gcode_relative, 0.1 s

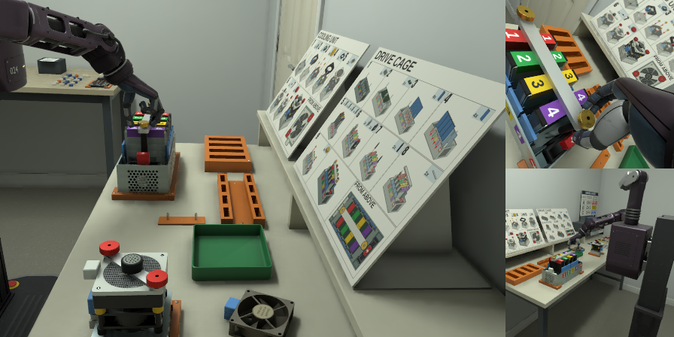R 452 -185 177, -2 -1 -100, 90 42 -2, 35, tips 12 16 105, 20 63 106, 5 63 106, -9 34 54, -18 33 48. Base. Camera 585 -1165 458, 13 92 -37, 99 -11 6

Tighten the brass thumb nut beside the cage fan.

G91 G1 X0.9 Y0.4 Z-0.1 A0.1 B-0.3 C8.7 S34.9
M100 (middle) 0.0 -1.1 0.0
